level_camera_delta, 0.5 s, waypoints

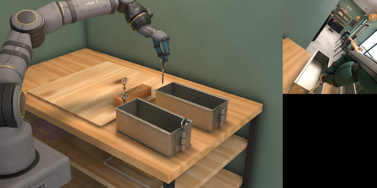R 69 435 1169, 23 97 -4, 64 -18 -74, 0, tips 12 34 104, 18 41 105, 3 44 105. Base. Camera 600, 0 43 90, 100 0 0

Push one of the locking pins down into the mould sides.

R499520500500500500500t501506498i500496499m500499500 B500500500
